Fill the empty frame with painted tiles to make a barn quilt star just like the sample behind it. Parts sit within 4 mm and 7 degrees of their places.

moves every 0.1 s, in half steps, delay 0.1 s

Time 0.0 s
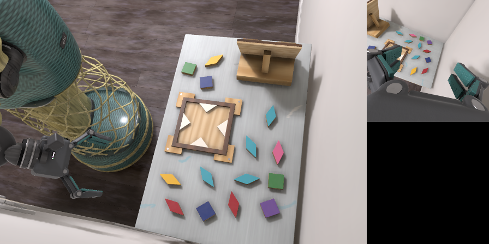C566 R426667294575566494490503401112e357567398

hold
B500500505
B500500518
R502500502 B500500535
R504500504 B500500549
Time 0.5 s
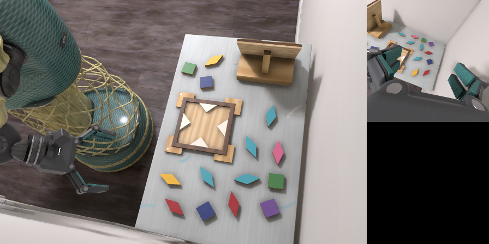C566 R431667299575566497494503400112e358567399

R504498506 B500500559
R502498504 B500500564
B500500562
B500500555
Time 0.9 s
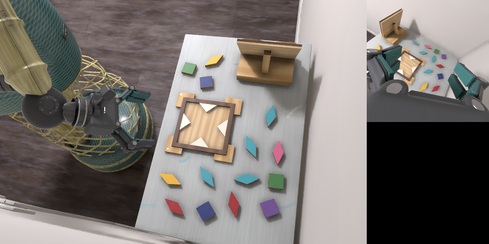C566 R451667322574566509510503401112e363568410

B500500544
B500500528
R496500498 B500500511
R496500494
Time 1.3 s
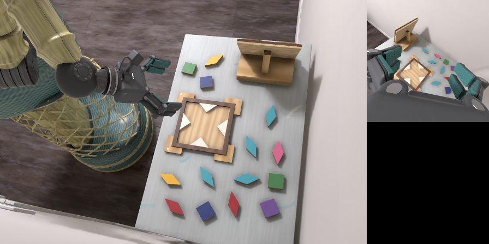C566 R466667344572567519523502403112e366568419

hold
hold
hold
hold
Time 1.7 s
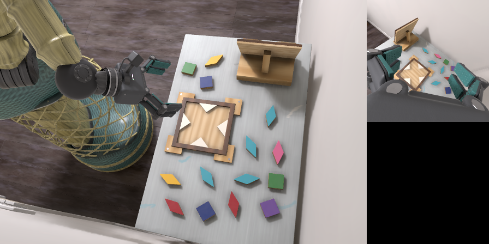C566 R466667343572566519523503403112e366567419

hold
R498512490500502500460
R495528480500504502460
R491550464500506504460e539506475
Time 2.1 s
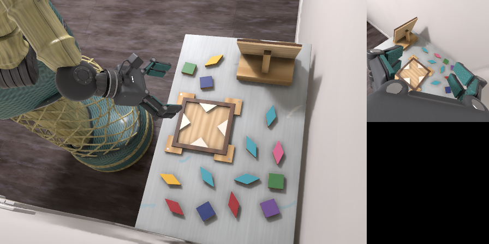C566 R465669341572567518522503403101e367567418

R488568450498510504463e576524489
R488578444498514506500e587530485
R488582444498514508500e575526465
R484582439498516508500
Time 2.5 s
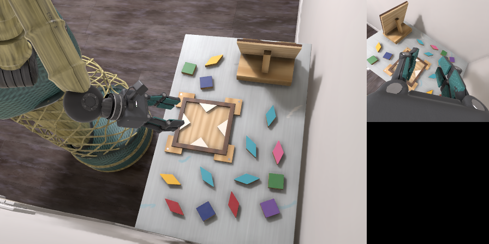C566 R463684330571570512514503401053e381571413

R482582435498518508500
R486582439498518508500
R486582441498520510500
R484582439498520510500
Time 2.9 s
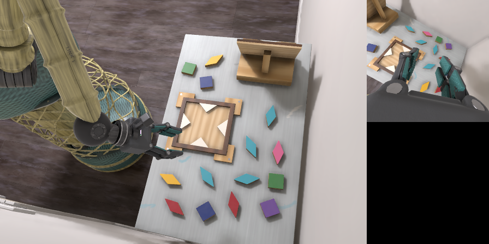C566 R459703317567574502501502400053e395577402

R484582439500518510500
R486582439500518510500
R486582439498520508500
R486580441500518508500
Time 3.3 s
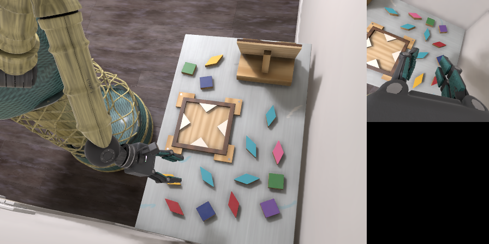C566 R456721303561579493487501401053e410586390

R484580441500518508500
R484582441500516508500
R488582446500514506500e550558440
R490574456500512506500e540552445
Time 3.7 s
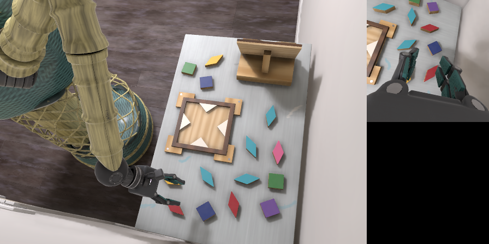C566 R453740289555582486475501403053e424598377

R491562468500510504500
R495542484
R498524494
R498510500
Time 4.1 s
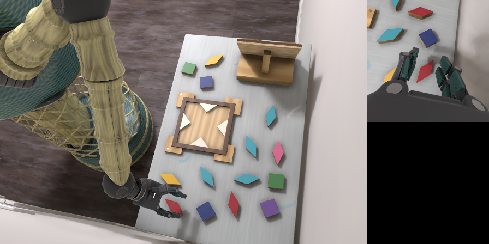C566 R451752283552584484469500405053e431609367

R498502502500502500500
hold
hold
hold
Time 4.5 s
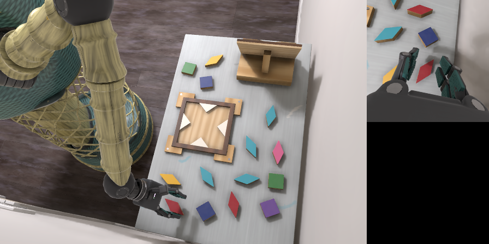C566 R451753283552584483469500405053e432610367

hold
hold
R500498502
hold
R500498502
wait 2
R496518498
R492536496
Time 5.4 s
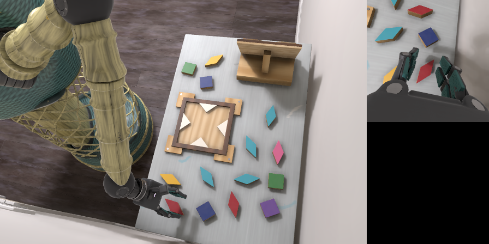C566 R451753283552584483469500405053e432610367

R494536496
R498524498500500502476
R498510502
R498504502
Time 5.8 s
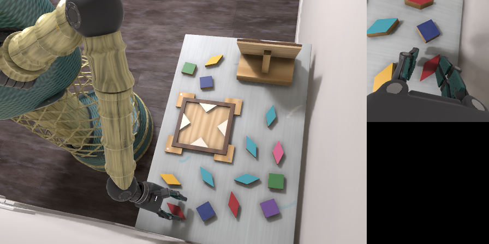C566 R450760282551584483469500405047e436615364

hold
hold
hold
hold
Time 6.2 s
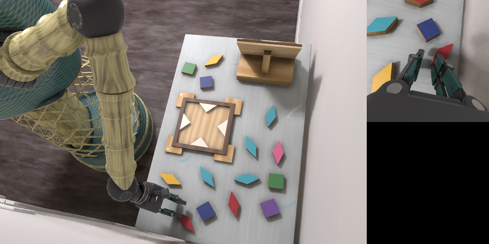C566 R450761282551584483469500405029e436616364

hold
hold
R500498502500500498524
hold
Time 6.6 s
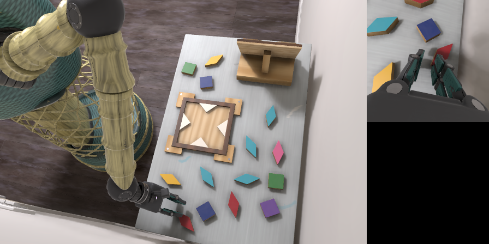C566 R450761282551584483469500405029e436616364

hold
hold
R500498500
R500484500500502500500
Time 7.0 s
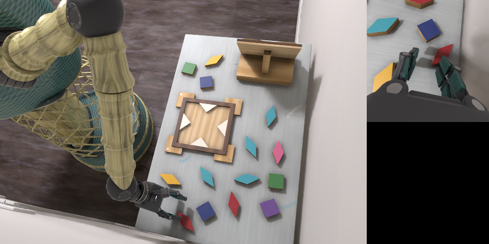C566 R450760282552584483469500405053e436616364

R502470496500504500500e484474509
R515464481498510500500e482472505
R527466463498514500500e486480501
R536482453500516500500
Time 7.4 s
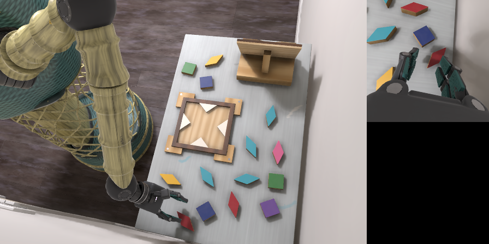C566 R452754279551584480464500407053e433612365

R536502453500516500500
R527508465498510498500
R515506481498504498500
R504502492
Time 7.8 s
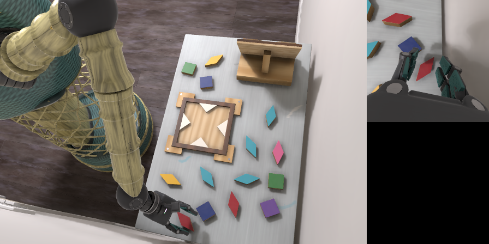C566 R459754270549583475455500410053e433613362

R502500498500502500500
R500500502
hold
hold
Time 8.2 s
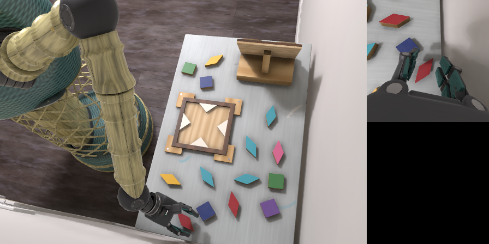C566 R460755270549583475454500411053e434614362

hold
R498512502
R498524502500498500500
R498526502
R498518502500500500476
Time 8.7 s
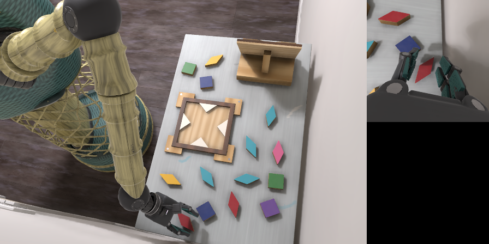C566 R459757270549583475455500411053e435616361

R498508502e502506494
R500502502e500502494
Re500502498
R500500500500500500491
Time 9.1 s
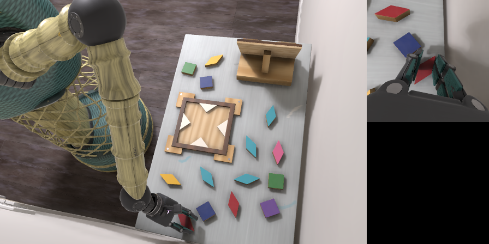C566 R459760270549583475455500411034e436618360

R500500500500500500490
hold
hold
hold
R498486500
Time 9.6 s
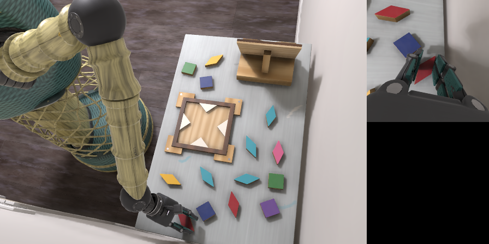C566 R459760270549583475455500411034e436618360

R498468506
R501452530500498500500
R506448556498496500500e476452553
R507462580498494500500
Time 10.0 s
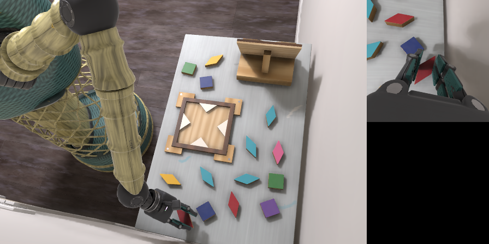C566 R460753274550583476456500410034e434613364

R509482594500492500500
R510494600502492500500
R508500600502492500500
R508500602500492500500e495492580
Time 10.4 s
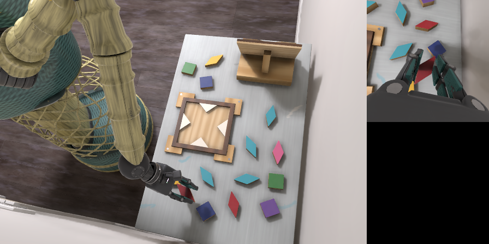C566 R462749295551583478461500408034e432607381

R508500602500492500500
R508500600500490500500
R508500600502490500500
R508500600502492500500e479492577
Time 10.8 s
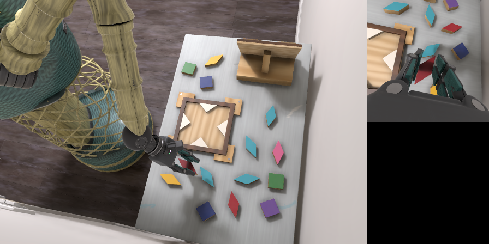C566 R464750317553583481467499406034e431606400

R508500600500492500500e475494579
R508500600500492500500e473496583
R508500600502492502500
R508500600502492502500
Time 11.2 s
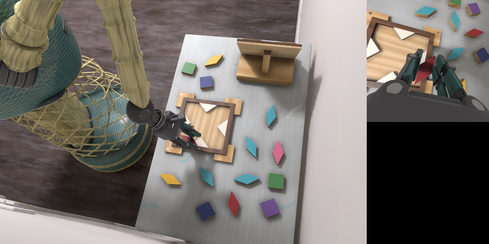C566 R466750340553583484472499404034e426606419

R508504598500492500500e466490561
R507510586500494498500e473486533
R506514566502496500500e482486511
R505516540502496500500e492492496
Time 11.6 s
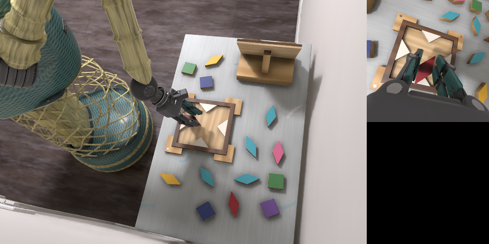C566 R467751360554583486477499403034e419604433

R501514520e503496486
R500510508
hold
hold
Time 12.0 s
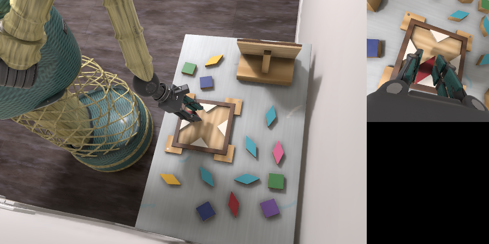C566 R468754364554583488478500402034e418604432

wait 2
R500500500
hold
R498502500
hold
R500500500
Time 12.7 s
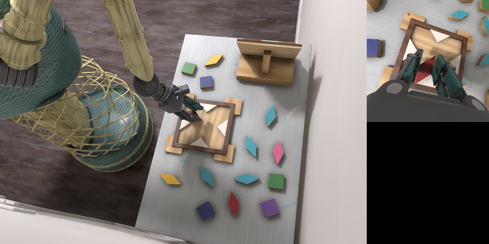C566 R468754364554583488478500402034e418604432

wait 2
R500500500
R502504498
R502506496500502500500
R502508496
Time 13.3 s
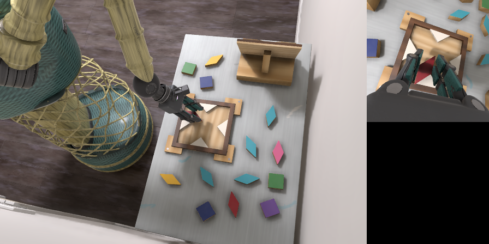C566 R468755364554583488478500402034e419605432

R500510500
R500510500
R500510500
R498510500
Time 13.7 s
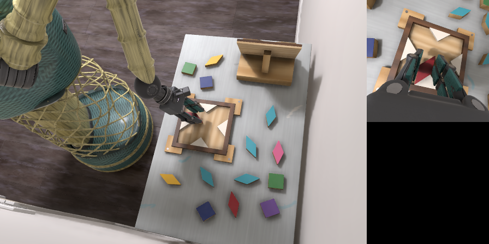C566 R468757363554583487477500403034e421607433

R496508500
R498504500
hold
R500500502
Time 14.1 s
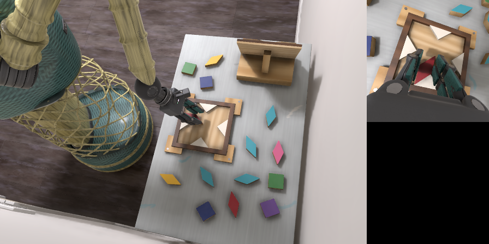C566 R468759363554583487477500403034e422609433

hold
hold
hold
R500500500500500500510
R500500500500500500507
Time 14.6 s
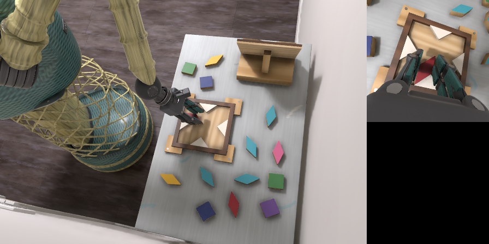C566 R468759363554583487477500403034e422609433

hold
hold
R500490500
R500476500500502500500
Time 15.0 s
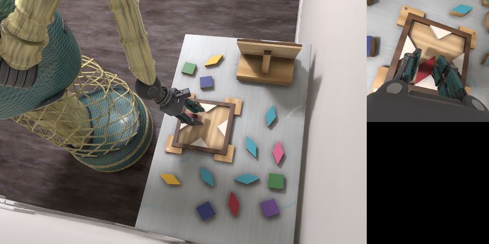C566 R468759363554583487477500403041e422609433

R514466491500506500500
R541460473500514500500
R564468460500522500512e492468450
R576484453500526500500e508486450
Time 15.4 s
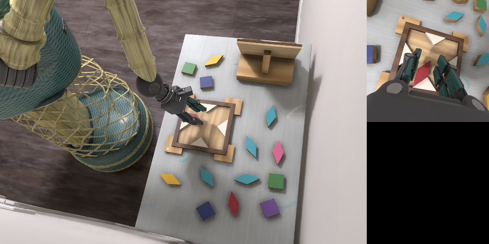C566 R472752360553583484472500404041e418602429

R582492451500530500500e520502455
R582496451498532498500e526510459
R582498451498534498500e527516463
R580498451498534498500
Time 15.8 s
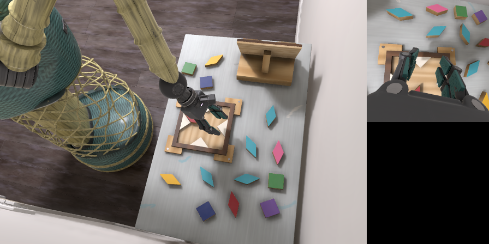C566 R490750349549583473452500412053e422601418

R582500451498532498500
R582502451498530498500
R574506453500526500500
R562514460500520500500
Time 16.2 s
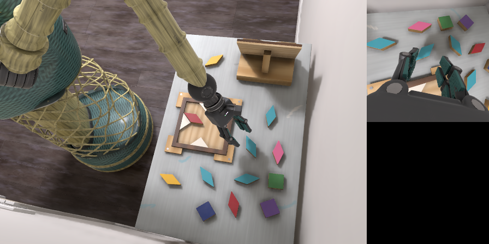C566 R508750338541583461432500427053e429606409

R545518474498514498500
R524520489
R508514498498502498500
hold
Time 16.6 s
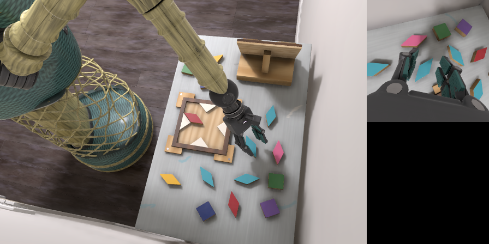C566 R518754332536582457424500435053e435613403

R500500500500500500500
hold
hold
hold
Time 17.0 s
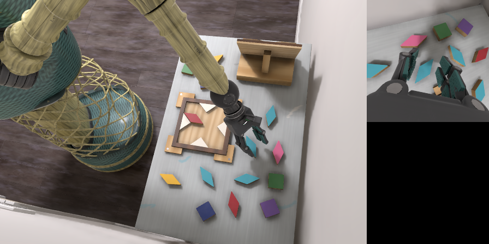C566 R518755332536582457424500435053e436614403

hold
hold
R496514500
R496526502500502500500
R498526502
